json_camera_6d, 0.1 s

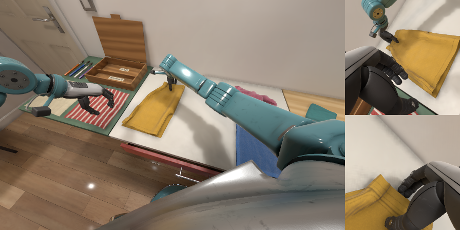R -2 -184 727, -1 61 79, 29 -76 59, 49, tips 14 14 124, 21 79 125, 4 79 125. L -268 -26 447, 0 57 82, -71 58 -40, 39, tips 15 -20 124, 21 -74 125, 4 -74 125. Base. Head -20 55. Camera 617, 0 -57 -82
{"right": {"position": [-0.002, -0.184, 0.727], "rotation": [-0.958, -0.234, 0.167, 0.287, -0.756, 0.589], "gripper": 0.049, "thumb": [0.014, 0.014, 0.124], "index": [0.021, 0.079, 0.125], "middle": [0.004, 0.079, 0.125]}, "left": {"position": [-0.268, -0.026, 0.447], "rotation": [0.704, 0.583, -0.406, -0.710, 0.576, -0.404], "gripper": 0.039, "thumb": [0.015, -0.020, 0.124], "index": [0.021, -0.074, 0.125], "middle": [0.004, -0.074, 0.125]}, "base": [0.000, 0.000, 0.000], "head": [-0.349, 0.960]}

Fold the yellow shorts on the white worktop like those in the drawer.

{"right": {"position": [-0.002, -0.179, 0.729], "rotation": [-0.955, -0.239, 0.174, 0.295, -0.749, 0.594], "gripper": 0.026, "thumb": [0.017, 0.035, 0.121], "index": [0.021, 0.066, 0.123], "middle": [0.004, 0.073, 0.124]}, "left": {"position": [-0.268, -0.026, 0.447], "rotation": [0.704, 0.583, -0.406, -0.710, 0.576, -0.405], "gripper": 0.040, "thumb": [0.015, -0.020, 0.124], "index": [0.021, -0.074, 0.125], "middle": [0.004, -0.073, 0.125]}, "base": [0.000, 0.000, 0.000], "head": [-0.349, 0.960]}
